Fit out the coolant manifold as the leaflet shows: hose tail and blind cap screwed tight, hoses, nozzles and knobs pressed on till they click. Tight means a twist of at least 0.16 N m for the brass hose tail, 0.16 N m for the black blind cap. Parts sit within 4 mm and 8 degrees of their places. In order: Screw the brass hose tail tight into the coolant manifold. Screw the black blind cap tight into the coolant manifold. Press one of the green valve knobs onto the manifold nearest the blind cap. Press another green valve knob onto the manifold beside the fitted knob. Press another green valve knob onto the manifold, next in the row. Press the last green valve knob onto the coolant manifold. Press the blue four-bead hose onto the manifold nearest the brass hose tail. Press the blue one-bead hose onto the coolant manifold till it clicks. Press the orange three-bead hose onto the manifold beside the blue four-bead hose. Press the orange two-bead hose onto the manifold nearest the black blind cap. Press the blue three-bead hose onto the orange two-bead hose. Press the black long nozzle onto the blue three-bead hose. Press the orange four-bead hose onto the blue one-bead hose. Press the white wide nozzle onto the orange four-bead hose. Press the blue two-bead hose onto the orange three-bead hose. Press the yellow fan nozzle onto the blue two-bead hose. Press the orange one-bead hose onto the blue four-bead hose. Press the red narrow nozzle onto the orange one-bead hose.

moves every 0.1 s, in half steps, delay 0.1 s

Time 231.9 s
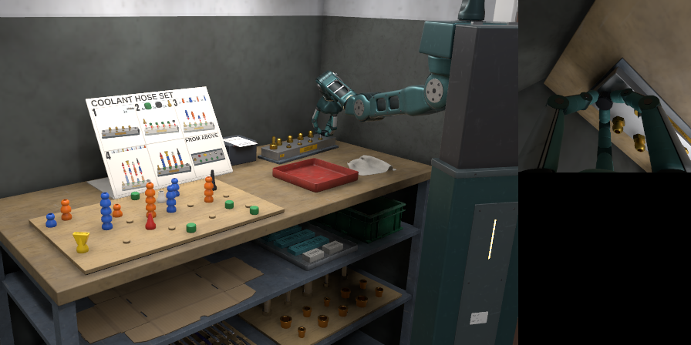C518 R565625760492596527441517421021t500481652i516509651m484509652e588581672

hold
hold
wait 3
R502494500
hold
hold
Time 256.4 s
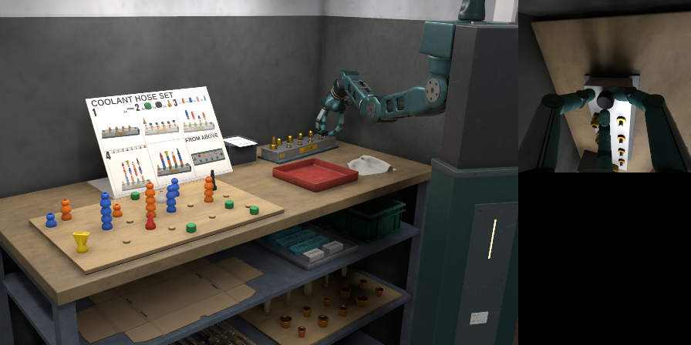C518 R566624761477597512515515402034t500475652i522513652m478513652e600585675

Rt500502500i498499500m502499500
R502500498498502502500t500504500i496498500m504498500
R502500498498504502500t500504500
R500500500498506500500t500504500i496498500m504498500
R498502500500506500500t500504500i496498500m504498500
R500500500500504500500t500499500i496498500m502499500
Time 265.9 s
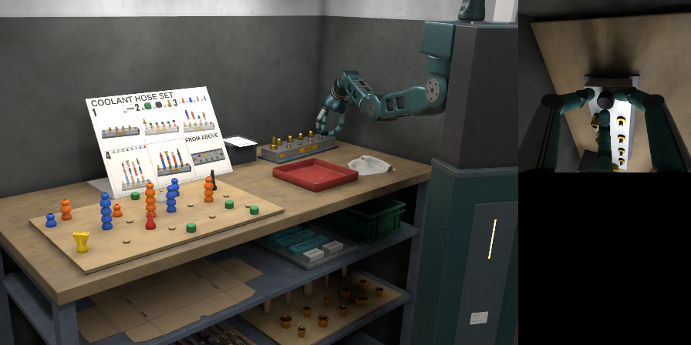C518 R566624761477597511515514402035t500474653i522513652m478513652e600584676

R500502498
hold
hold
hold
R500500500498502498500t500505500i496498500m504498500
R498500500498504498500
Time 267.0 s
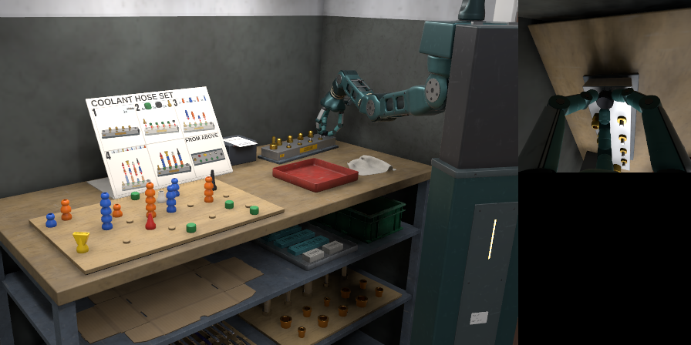C518 R566624761478597511511514402025t500480654i519511653m482511653e600584675

R500500498500528500500t500521488i473485484m525486483
R500500498500548500500t500520489i475486485m524486485
R498498498500564498500
R498498498500570498500i477487486
R498498498502570498500t500522488i474485483m527485482
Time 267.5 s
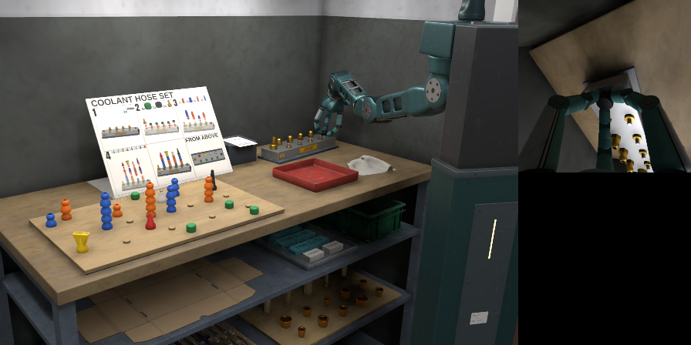C518 R566625761483597517479513403021t500482652i517510651m483510652e595585674

R498498498502558500500t500524486i471483480m529483479
R498498498502544500500t500526485i469482478m531482477
R498498500500524500500
hold
hold
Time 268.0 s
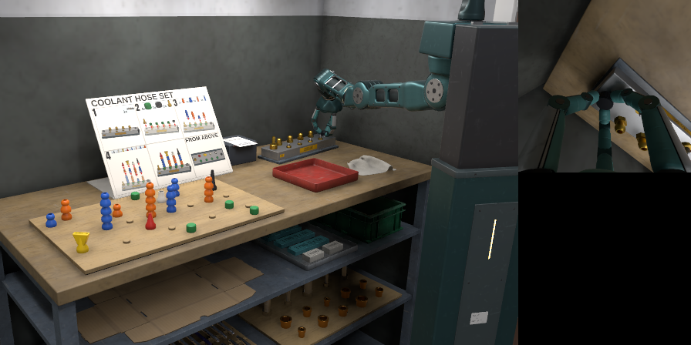C518 R566625761493597523439514422021t500482652i516509651m483510651e588572674

hold
R500498500
Rt500520489i476486485m524486484
R500498500502498500500t500507497i491495496m509495496
R500498500502496500500t500499500i501500500m499500500
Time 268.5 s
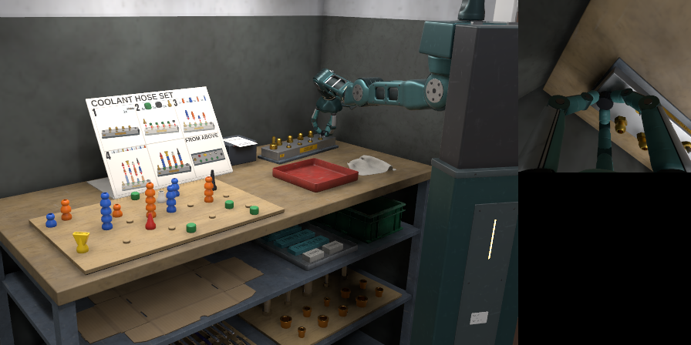C518 R566625761493597523439514422021t500482652i517510651m483510652e587572674

R500498500500496500500t500499500
R500498500500494500500t500499500i501501500m499501500
R500500500500484500500t500498500i501501500m499501500
R502502500500470500500t500496499i503501499m497502499
R502502500500452500500
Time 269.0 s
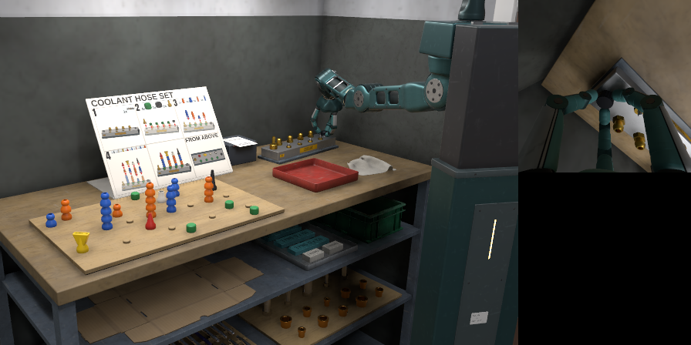C518 R565624760491597522447514417027t500478653i519511652m481511652e588576673

R504500502498436500500i502501500m498501500
R504500502498426500500
R504498504500428502500t500499501m499501501
R502500502500440502500t500499501i501500501
R502500502500456502500
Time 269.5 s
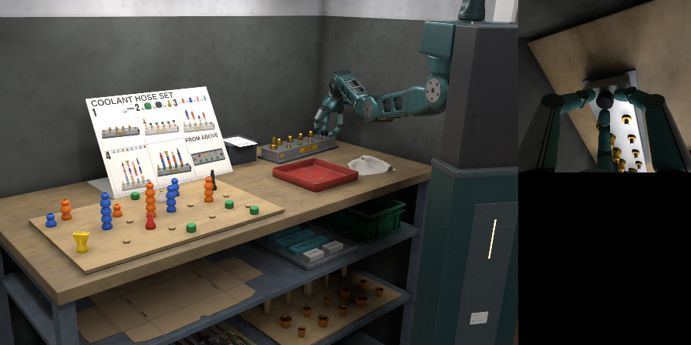C518 R566624761481597513500514401033t500475652i522512652m478513652e597585674

R500500500500476500500
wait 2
R500500500
Rt500503500i498499500m502499500
R500500500500502502500t500505500i496497500m504498500
Rt500505500
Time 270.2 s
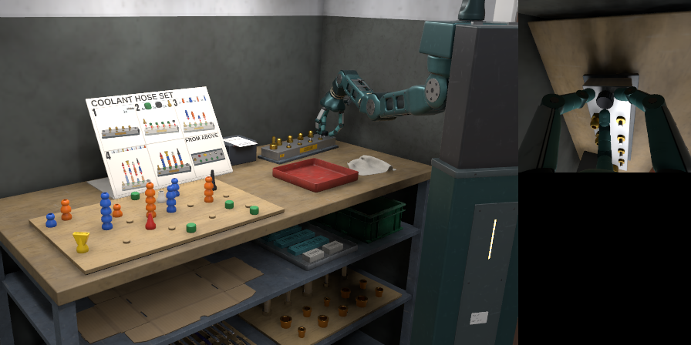C518 R566624761479597510515513402034t500475653i522513653m478513652e600583676

R500502500500504502500t500505500i496497500m504498500
R500500500500506502500t500503500i499500500m504498500
R500500500500506500500t500505498i494496497m506497498
R500500500500506500500t500515492i480489489m519489489
R500500500500516500500t500524486i470483479m529483479
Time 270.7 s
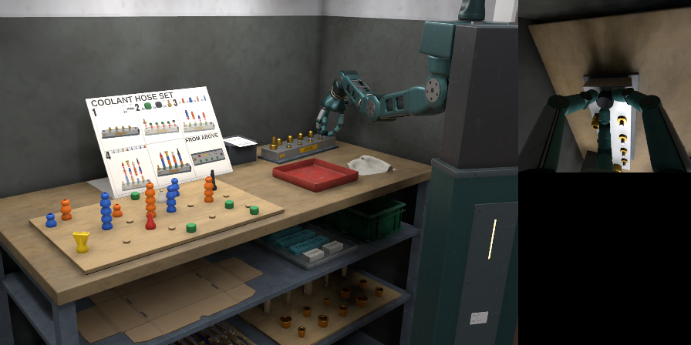C518 R566624761478597511511514402025t500480653i519511653m482510653e600584675

R500500498500528500500t500520489i475486484m524486484
R500498498500546500500t500519490i476486485
R498498498500562500500i477487486m523487485
R498498498500570498500
R498498498500568498500t500520490i475486485m525486484
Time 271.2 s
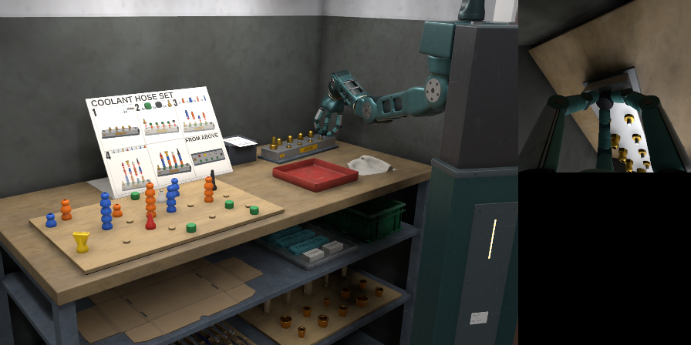C518 R566625761482597517480513403021t500482652i517510651m483510652e595585673

R498498498500556500500t500522487i472484481m528484480
R498498498500542500500t500524486i471483480m529483479
R500498500500524500500
R500498500
Rt500525486i470483479m530483478
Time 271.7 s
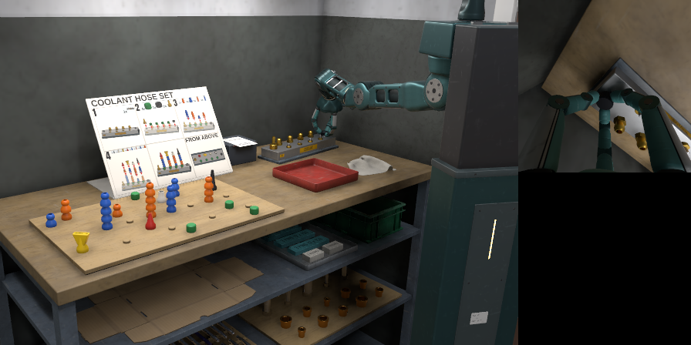C518 R566625761492597522441513421021t500482652i517510651m483510651e588574674

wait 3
R500496500
hold
hold
R500494500502498500500t500513494i483491491m517490491
R500496500502496500500t500499500i499500500m501500500
R500496500502496500500i501500500m499500500
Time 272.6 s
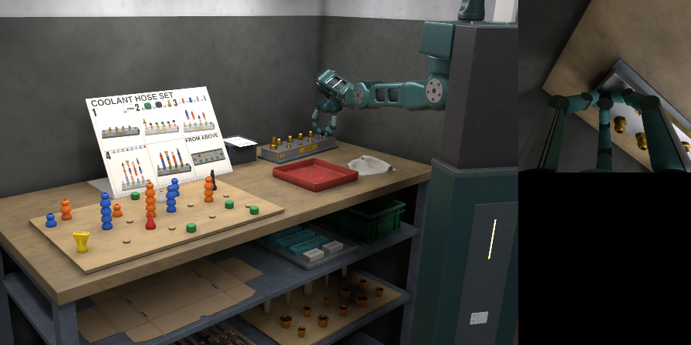C518 R566625761492597522441513420022t500481652i517510652m483510652e588574674

R502496500500494500500t500499500i501500500m499501500
R502498500500484500500t500499499i501500499m499501499
R502502500500470500500t500498499i501501499m498501499
R502502502500452500500t500497500i502501499m498501500
R502502502498438500500m498501500
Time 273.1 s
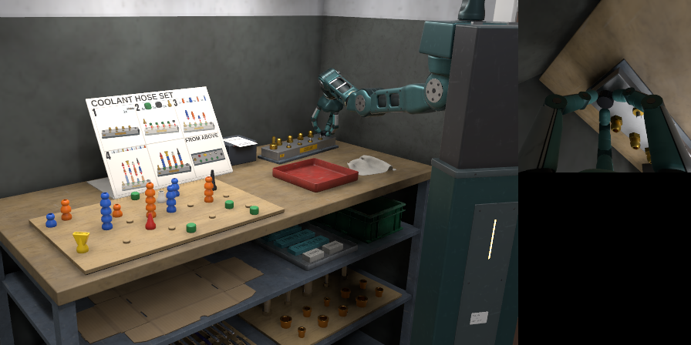C518 R566624761488597521455514412028t500479651i520511651m480511651e590580673

R502500502498430502500t500498500i501501500
R502500502500430502500t500498501i501501501m498501501
R502498502502440502500t500498501
R502500502502456500500t500498501
R500500500500476500500
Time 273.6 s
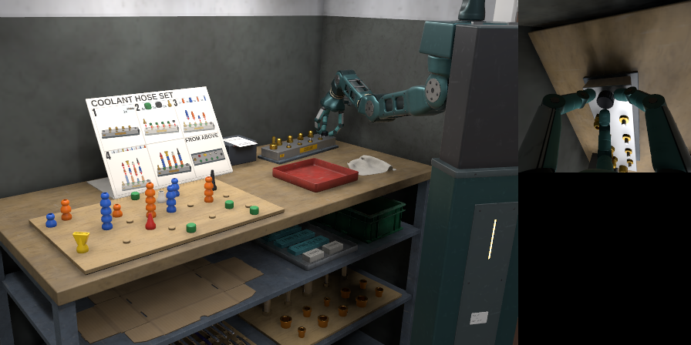C518 R566624761479597511509514401033t500475653i522513652m478513652e599584675

Ri501500500
R500500500
hold
hold
hold
hold
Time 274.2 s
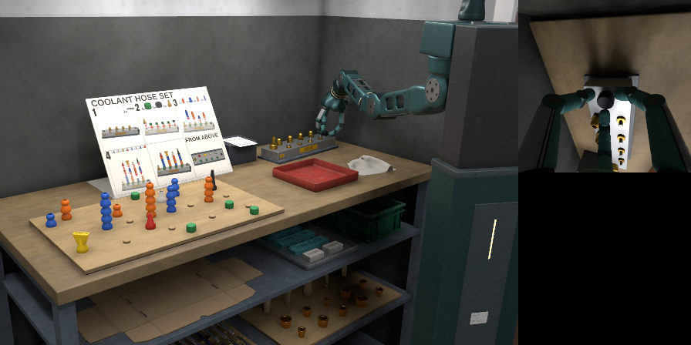C518 R566624761478597510515513402035t500474653i523513652m478513653e600583676

R500502498
hold
R500502498
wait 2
R498500500500502500500t500506500i496498501m504497500
R498500500500504500500
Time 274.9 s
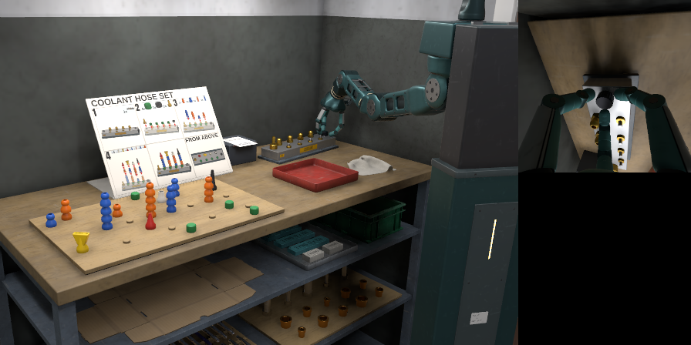C518 R566624761478597510515513402034t500474653i522513652m478513653e600584676

R498500500500504500500t500506500i496498500m505497500
R500500500500504500500t500506500i495497500m505497500
R500500500500504500500t500502499i498499499m501499499
R500500500500508500500t500511495i485492493m514492493
R500502500500516500500t500521487i473485482m526485482
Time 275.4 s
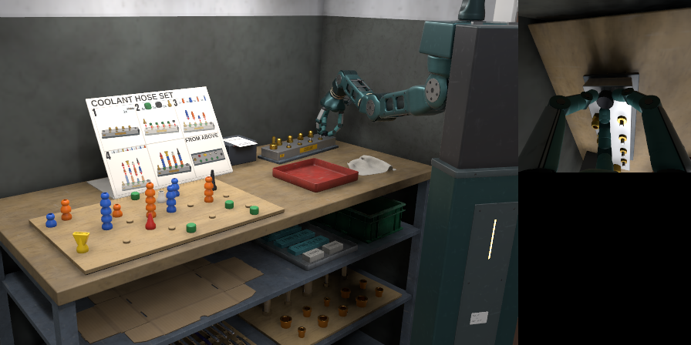C518 R566624761479597511512514402025t500480654i519511653m482510653e600584676

R500500500500528500500t500529483i465480474m534480474
R500498498500546500500i467481475
R498498498500562498500t500527484
R498498498500570498500
R498498498502570500500
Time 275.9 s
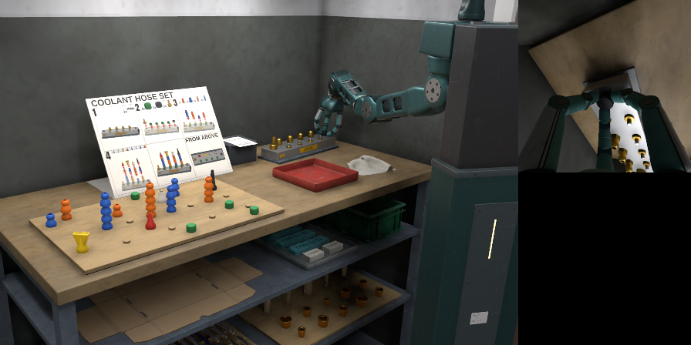C518 R566625761483597516481513403021t500482652i517510651m484509652e595585674

R498498498502558500500
R498498498500542500500
R498498500500522500500
hold
hold
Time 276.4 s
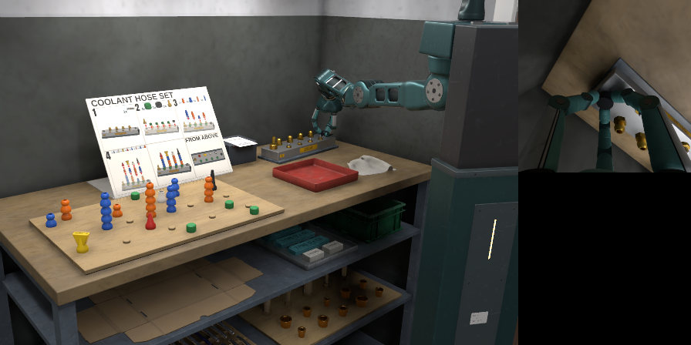C518 R566625761492597522441513420021t500482652i517510651m484509652e588573674

R500498500
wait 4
R500496500
hold
hold
Rt500514493i482490491m518489490
R500496500502496500500t500499500i499500500m501500500
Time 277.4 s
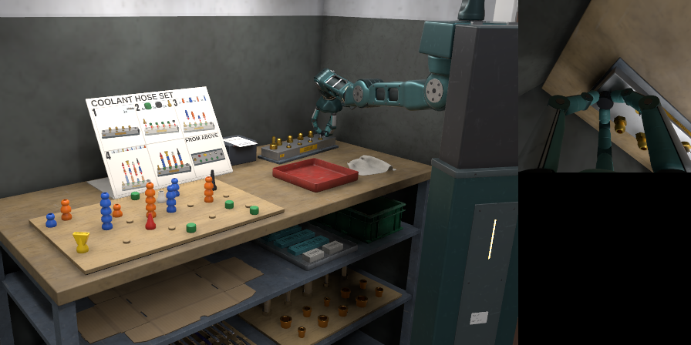C518 R566625761492597522441513421021t500482652i517510651m484509652e588573674

Ri501500500m499500500
R500496500500494500500t500499500m499501500
R500498500500484500500t500499499i501500499m499501499
R502500500500470500500t500498499i501501499m498501499
R502502500500452500500t500496500i502501499m497502500
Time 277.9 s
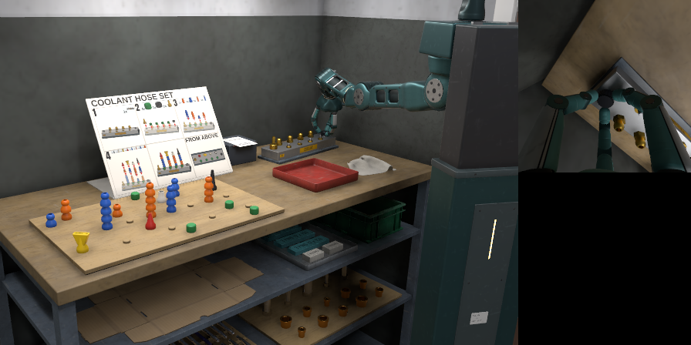C518 R565624761491597522446514417026t500479652i520511652m482510652e589576674

R502502502498438500500
R502502502498430500500m498501500
R504500502500430500500t500498500i501501500m498501500
R504500502500440502500i501501501
R502500502500456502500
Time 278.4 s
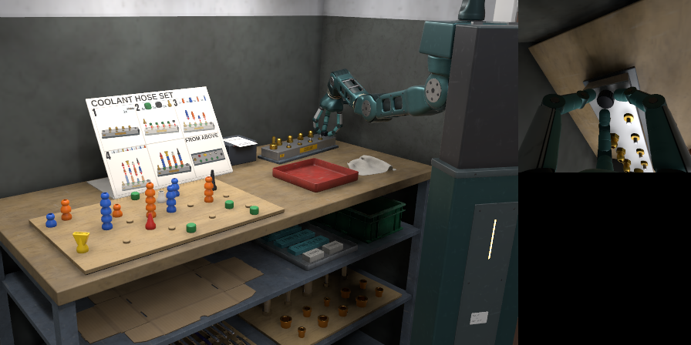C518 R565624761482597514495513401032t500476652i521512651m479512652e597584674

R500498502500476500500
R500500500500492500500
hold
hold
hold
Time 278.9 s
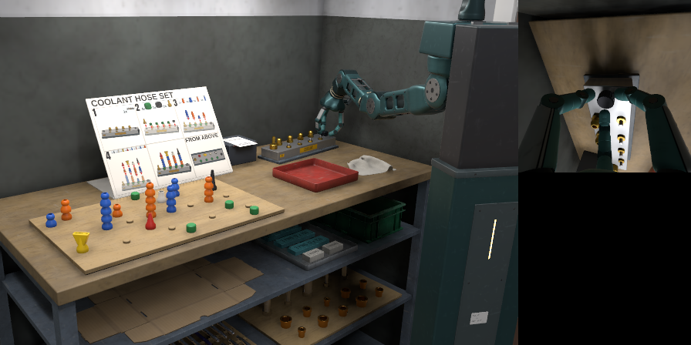C518 R566624761479597510516513402035t500474652i523513652m478513652e600583676

hold
R500502498
hold
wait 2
R500502500500502500500t500504500i496498500m503498500
R502502500500504500500
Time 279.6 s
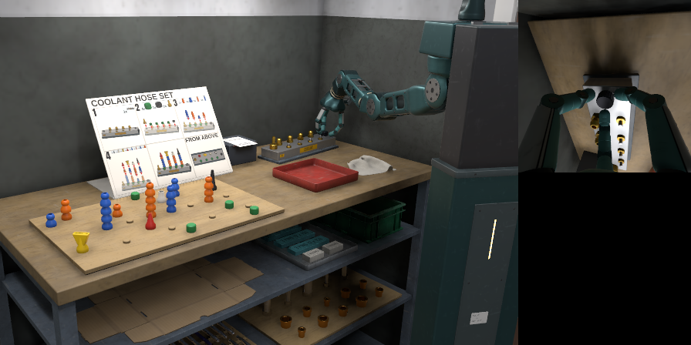C518 R566624761479597510515513402035t500475652i522513652m478513652e600583676

R500500500500504500500i496498500
R500500500500504500500t500504500i496498500m503498500
R500500500500506500500i496498500m503498500
R500500500500508500500t500504500i500500499m504498500
R500500500500516500500t500504498i493496496m507496497
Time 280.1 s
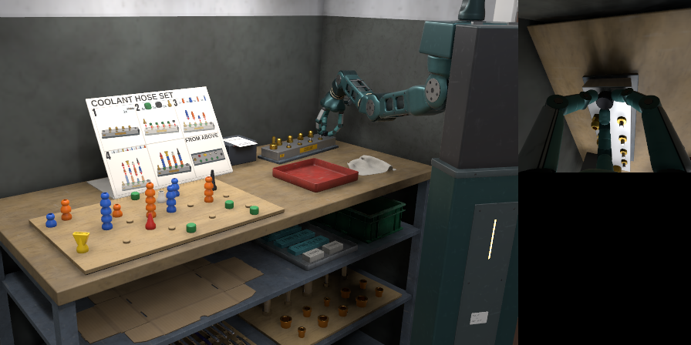C518 R566625761479597511511513401025t500480652i518510653m481511653e599584675

R498500500500526500500t500515492i479488487m520489488
R498500498500544500500t500523486i470483479m529483479
R498500498500560500500t500518491i476486486m523487485
R498498498500568498500t500519490i476486485m524486484
R498498498500568498500t500521488i473484482m527484481
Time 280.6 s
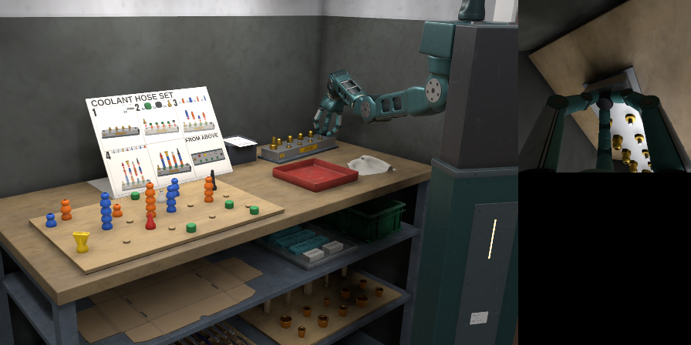C518 R566625761484597517475513404021t500481651i516509651m483510651e595585674

R498498500500556500500t500524486i470483479m530483478
R498498500500542500500t500525485i469482477m531482476
R500498500502522500500
R500498500502508500500
hold
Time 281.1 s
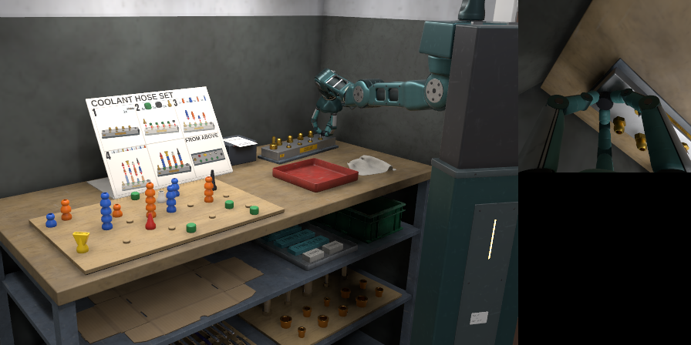C518 R566625761492597522442513420021t500482651i516509651m483510651e588573674

hold
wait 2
R500496502
R500494502
hold
hold
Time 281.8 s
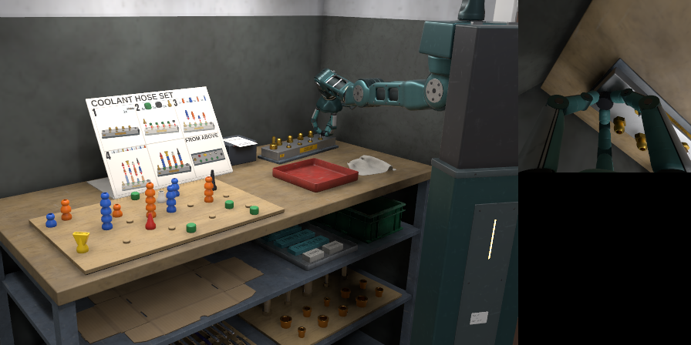C518 R566625761492597521442513420021t500482651i516509651m483510651e588572674

R500494502500498500500t500513494i483490491m517490490
R500494502500496500500t500499500i499500500m501500500
R500496502502496500500i501500500m499500500
R500496502502494502500t500499500m499501500
R500500500500484502500t500498500i500500499m499501500
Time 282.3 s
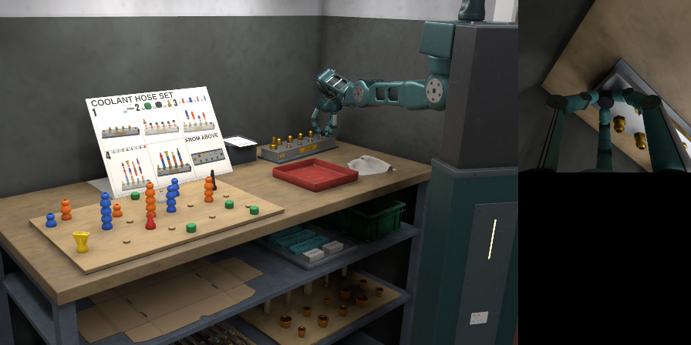C518 R566624761492597522444514418025t500480651i519511652m482510652e588572674

R502502500500472500500t500497500i500500499m498501500
R502502500500454500500
R502502502498438502500i500500499
R504502502498430502500
R504500502498430502500
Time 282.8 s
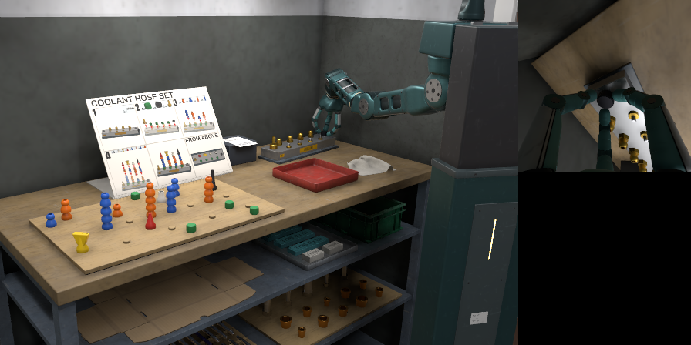C518 R566624761484597516478512403029t500477651i520511651m480511652e593582674

R502500502500442502500
R500498502500458502500t500498500i501501501m499501500
R500500500500478502500i502501501
R502500500500492502500
R500500500t500499501m499501501
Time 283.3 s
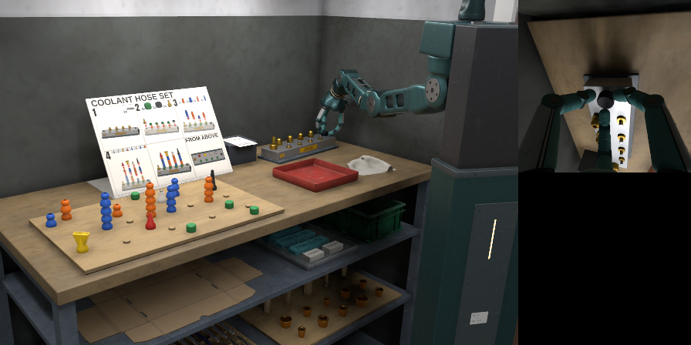C518 R566624761478597509515512402031t500476651i521512652m479512652e600581676

Rt500499501i501501501
Rt500499501
Rm499500500
hold
R500502500
R500502498
R500502498
hold
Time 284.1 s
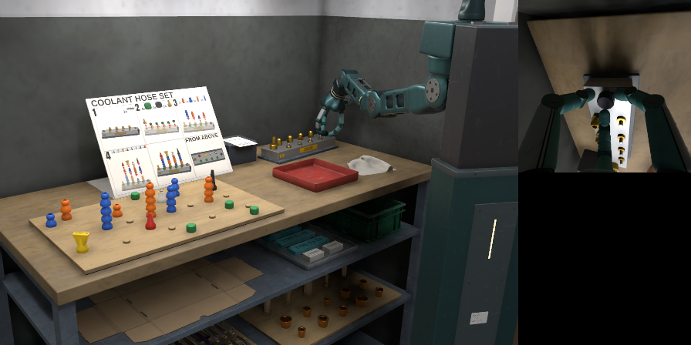C518 R566624761478597508516512402035t500474652i522513653m478513652e600582676

hold
R500500500498502500500t500505500i496497500m504497500
R500500500498504500500
R500500500500504500500t500505500i496497500
R500500500500504500500t500505500i495497500m505497500
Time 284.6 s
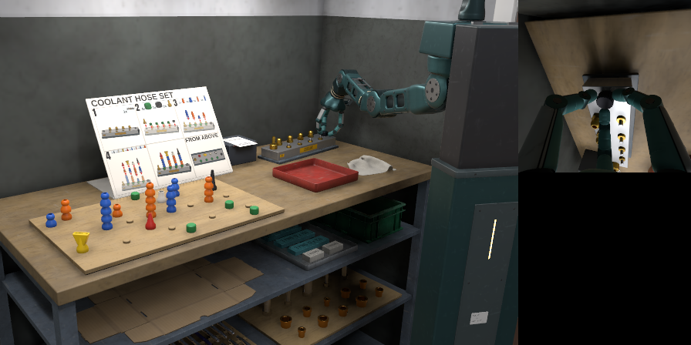C518 R566624761478597508514511402027t500478653i519511653m481511653e600581677

R500500500500506498500t500501499i499499499m501499499
R498500500500508498500t500511495i486492493m514492493
R498500498500516500500t500521488i474485482m527485482
R500500498500528500500t500528484i466480474m534481475
R498500498500546500500
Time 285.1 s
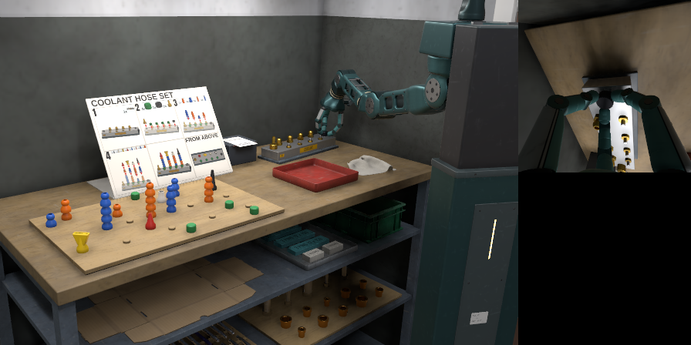C518 R566625761479597510504511401022t500481652i517510652m483510652e599582676

R498498498500562500500t500521489i474485483m526485483
R498498498500570500500t500519490i475486485m525486484
R498498498502568498500t500522488i472484481m528484481
R498498498502556498500t500525486i469482478m531482478
R498500500500542500500t500526485i468482476m532482476
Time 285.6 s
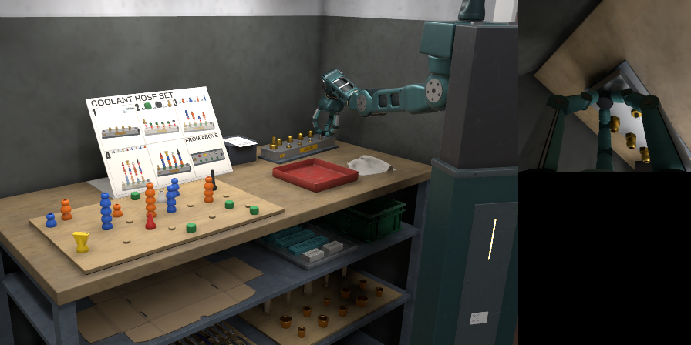C518 R566625761488597520453512413021t500481652i517510651m483510652e592580674

R498498500500524500500
R500498500t500523487i471483480m529483480
Rt500518491i477487486m523487486
hold
hold
Rm523487485
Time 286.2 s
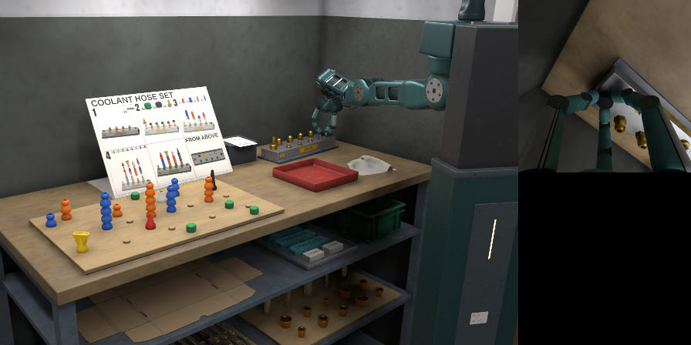C518 R566625760491597521440512421022t500481652i517510651m483510652e588572674

hold
hold
R500498502
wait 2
Rt500521488i474484482m526485482
Rt500511495i486492493m514492493
R500498502500498500500t500499500i499500500m500500501
R500498500500496500500i501500500m499500500
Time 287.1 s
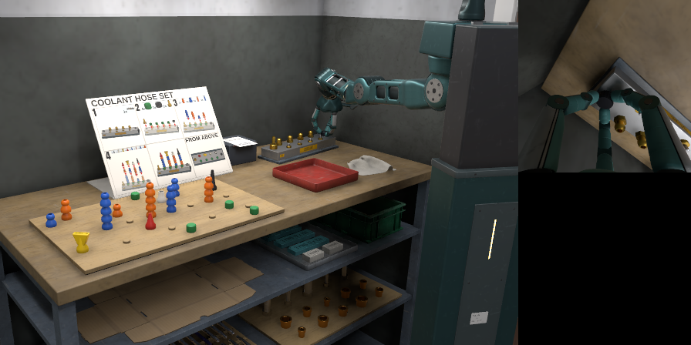C518 R566625761491597521441512420022t500481652i517510652m483510652e588571675

R500500500500494500500t500498500i501500500m499501500
R500502500500488500500t500498500i501500499m499501499
R502500502500478500500t500498499i501501499m498501499
R502500500500462502500t500497500i502501499m497501499
R502502500500444502500t500498500m498501500
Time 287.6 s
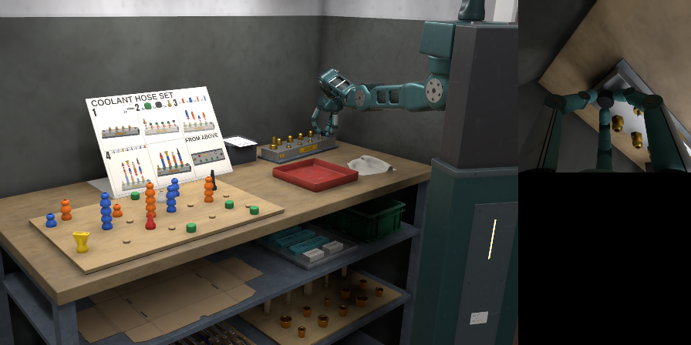C518 R566624761488597520451512414029t500478651i520512652m481511652e590576674

R502502502500432500500
R504500504500428500500t500499501i501500501m499501501
R502498502500436500500t500498501
R502500502500450500500
R500500502500466500500i501500500m499501500
